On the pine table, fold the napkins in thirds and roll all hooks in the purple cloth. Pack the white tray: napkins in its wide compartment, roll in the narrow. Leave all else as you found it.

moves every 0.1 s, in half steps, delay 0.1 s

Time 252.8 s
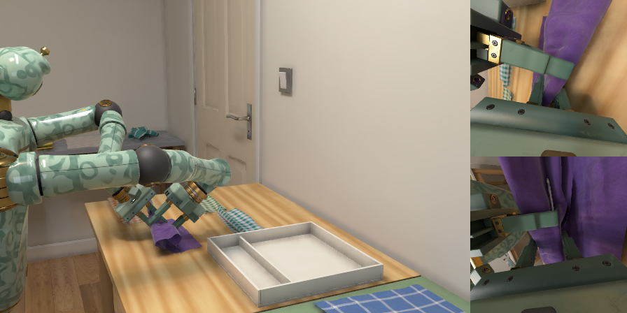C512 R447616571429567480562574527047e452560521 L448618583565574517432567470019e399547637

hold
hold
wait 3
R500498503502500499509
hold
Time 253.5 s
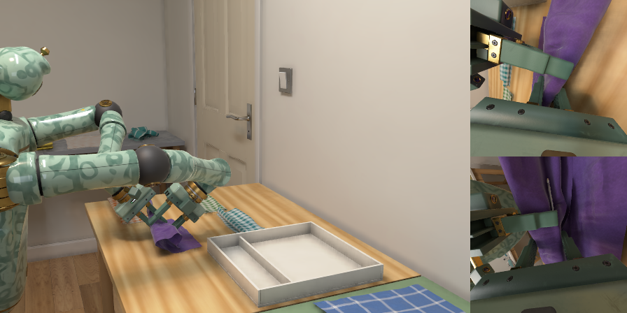C512 R447616571429567480562574527047e452560521 L448618583565574517432567470018e399547637

R500498503502500499510
R498498501502500499506 L499500498498502501504
L498498501498500501504
R498498501502502499504
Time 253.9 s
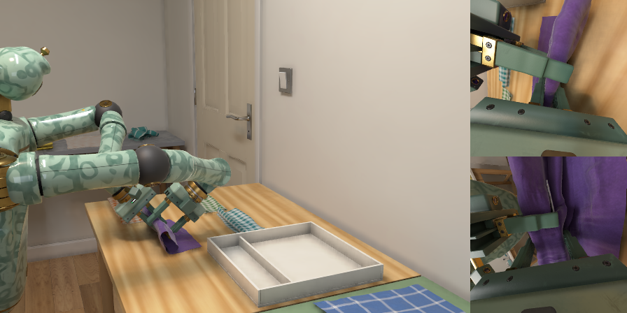C512 R447616571429568481562573527054e452560521 L448618583564575516431566470015e399547638

hold
R499500498
R502498499 L499500498
R508492501
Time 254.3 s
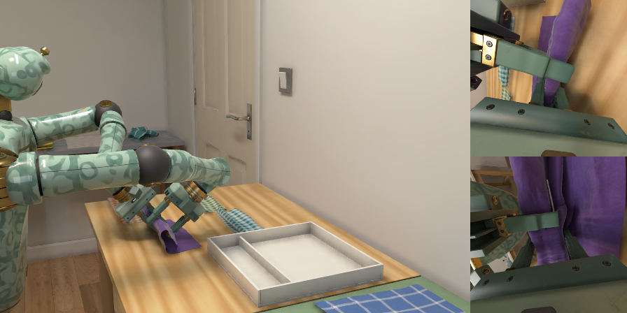C512 R447616571429568482563573527058e452560521 L448618583564575516431565470015e399547638

R518484504500498500504 L499500498
R524476504 L499500498
R526470505 L500502500
R527470502499500498500 L498504501
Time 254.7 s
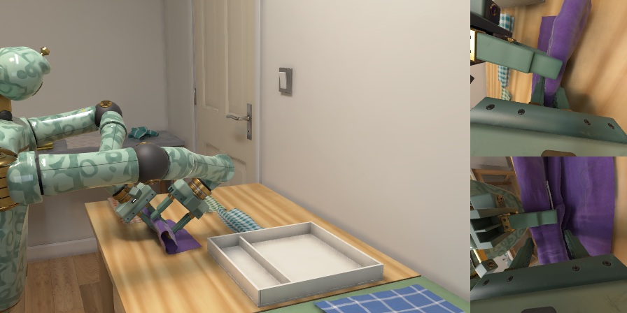C512 R451612572429568481562573528062e450559526 L448619583564575516431565470015e399547638

R525470490 L497504500
R524472476500500497500 L497502500500500503500
R530472454504500492500 L499502498498500507500
R534474433506500488500 L499504498496500511500
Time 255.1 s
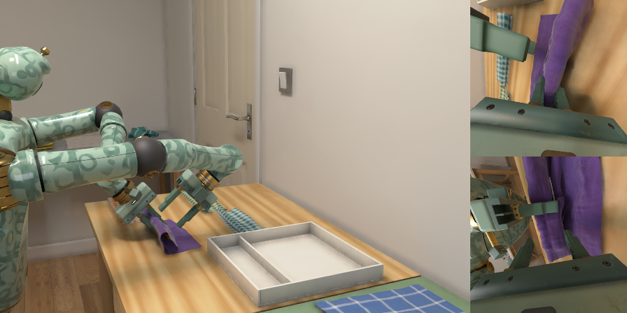C512 R457606569430569481564572528062e451554523 L448620583563576516430564469015e399548638

R537476423508500484500 L499504498493500513500
R535480425508500481500 L499504498492500516500
R529484437507500479500 L500502500492500519500
R520488451508500478500 L498504501492500519500
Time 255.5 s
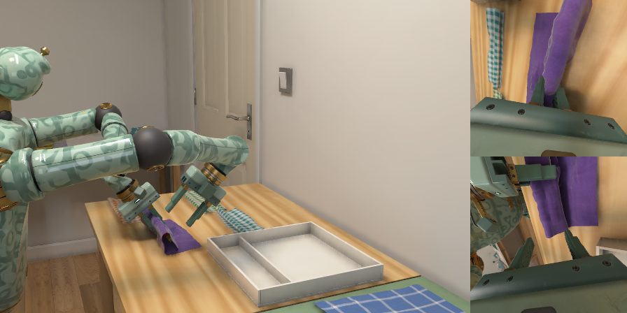C512 R465602553439578486572562531062e456546503 L448621583554583512423555467015e398550641

R512492463510500477503 L497504500490500520500
R508496471510500474500 L496502498488500524500
R506498475512500470500 L499502498488500527500
R502496480514500469500 L497504500488500530500
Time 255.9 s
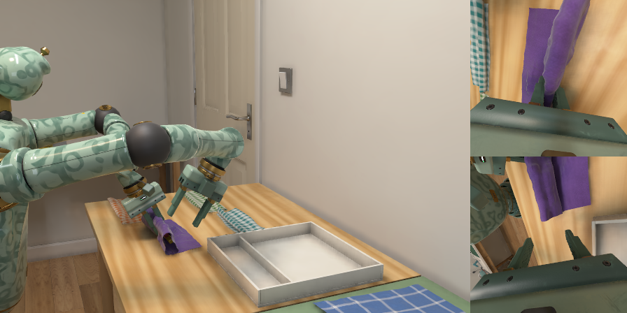C512 R467601546455589492582545535065e456542487 L448622583539592506416539463015e397552643

R501496482514500469500 L497504500487500533500
R499496483514500469500 L496502498487500533500
R496498485516500468503e486488440 L496502498484500532500
R496498488516500468500e486492445 L496500498484500532500
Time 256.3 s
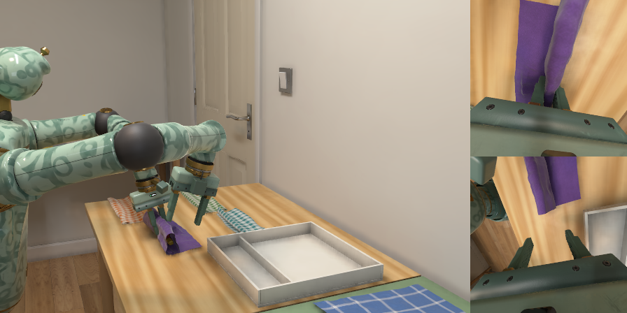C512 R468601542477597501590521538065e454540473 L447623583517599497409514461015e398555642

R494498492514500469500 L496498498486500534500
R492498493512500470500 L496498498487500533500
R490500497512500473500 L496498498486500534500
R490500500512500476500 L494496499486500534500
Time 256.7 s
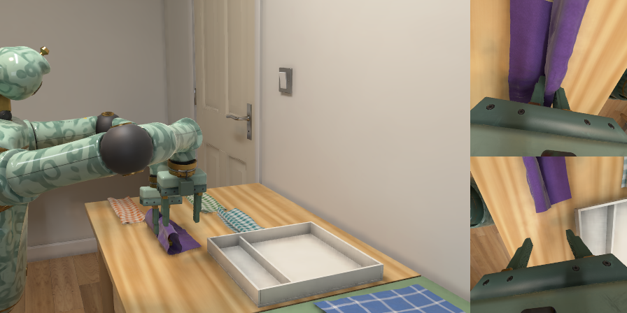C512 R466601540500599511592496539068e451540464 L447623582492599486409487460015e400558639

R490502503512500476500 L493494498486500534500
R488504504512500476500 L492494496486500534500
R486504508510498477500 L495492496486500534500
R485506509510500477500 L493492498486500534500
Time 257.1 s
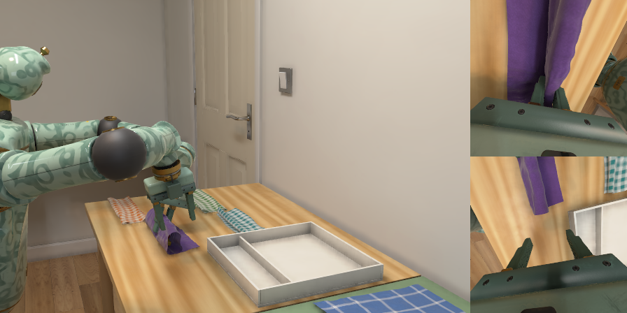C512 R464602541518597519589476538068e450541459 L446622582468591475416460463015e404560632

R485506509510500477500 L493492498487500533500
R483508511510500477500 L493492498488500530500
R483508513510500480500 L495492496490500526500
R482506516508500481500 L496494498490500520500
